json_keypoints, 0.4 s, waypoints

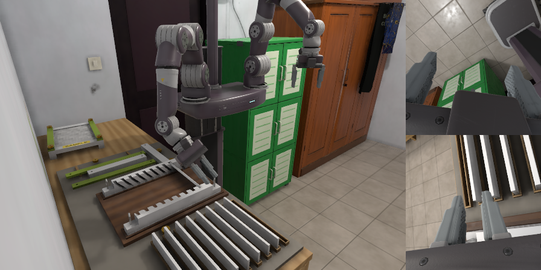R 387 -362 139, 64 30 -71, 0 -92 -39, 24. L 327 209 354, 0 0 -100, -71 -70 0, 94. Base. Camera 948 -782 592, -75 53 -39, 58 81 -2
{"right": {"points": [310.8, -397.9, 224.2, 387.3, -341.4, 147.7, 387.3, -382.0, 130.5]}, "left": {"points": [326.8, 209.5, 474.0, 286.3, 169.3, 354.0, 367.3, 249.5, 354.0]}, "base": [0.0, 0.0, 0.000]}

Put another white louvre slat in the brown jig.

{"right": {"points": [459.4, -332.1, 220.4, 536.2, -305.0, 129.6, 536.2, -349.0, 127.1]}, "left": {"points": [327.4, 210.1, 473.7, 286.9, 169.7, 353.8, 367.9, 249.9, 353.6]}}
